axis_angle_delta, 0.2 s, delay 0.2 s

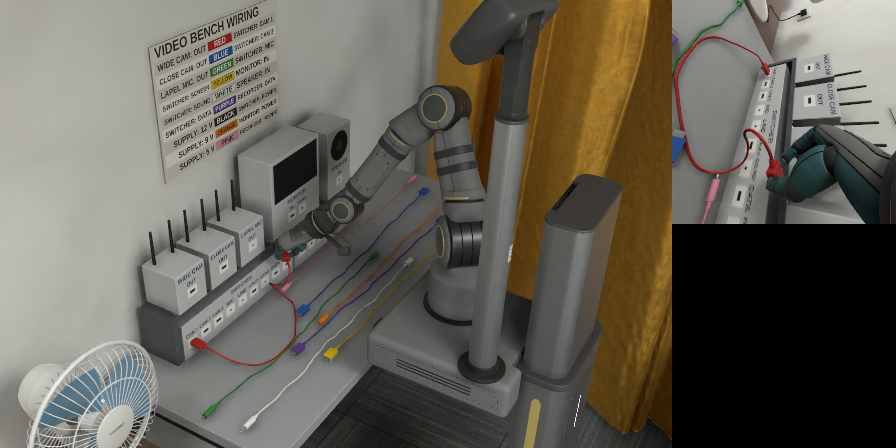R 487 26 135, 46 -28 -84, 60 79 7, 7, tips 11 25 104, 13 51 106, 6 38 52. Base. Camera -454 1285 1174, 46 -72 -52, -84 -54 0

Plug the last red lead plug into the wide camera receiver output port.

position: -0.9 11.3 1.4; rotation: 0.02 0.02 1.00 19.6; gripper: 0.0; thumb: 0.3 2.3 -0.9; index: 0.5 -2.4 -1.1; middle: 0.0 0.0 0.1
base: 0.0 0.0 0.0
